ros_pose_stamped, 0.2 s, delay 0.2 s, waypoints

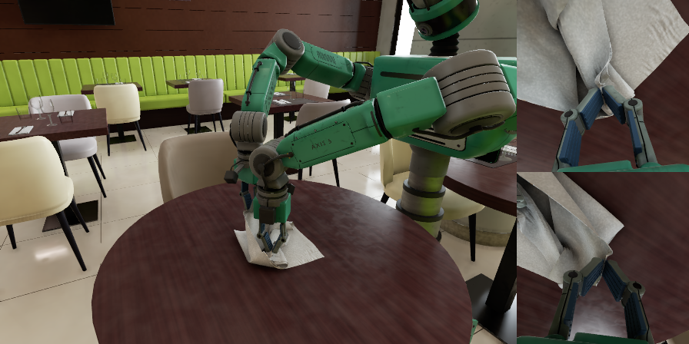R 581 -71 826, 0 0 -100, 34 -94 0, 3. L 586 60 788, -1 0 -100, -73 68 1, 3. Base. Camera 857 576 1219, -39 -84 -38, -91 42 -1
right_pose: {position: {x: 0.5809, y: -0.0710, z: 0.8256}, orientation: {x: 0.985, y: 0.172, z: 0.001, w: 0.001}}
right_gripper: {position: 0.0029}
left_pose: {position: {x: 0.5856, y: 0.0604, z: 0.7876}, orientation: {x: 0.397, y: -0.918, z: -0.004, w: 0.006}}
left_gripper: {position: 0.0029}
base: {forward: 0.0000, left: 0.0000, turn_left: 0.000}

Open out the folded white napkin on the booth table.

right_pose: {position: {x: 0.5806, y: -0.0710, z: 0.8256}, orientation: {x: 0.985, y: 0.173, z: -0.002, w: 0.000}}
right_gripper: {position: 0.0000}
left_pose: {position: {x: 0.5906, y: 0.0607, z: 0.7841}, orientation: {x: 0.397, y: -0.918, z: 0.000, w: 0.000}}
left_gripper: {position: 0.0012}
base: {forward: 0.0006, left: 0.0005, turn_left: 0.000}
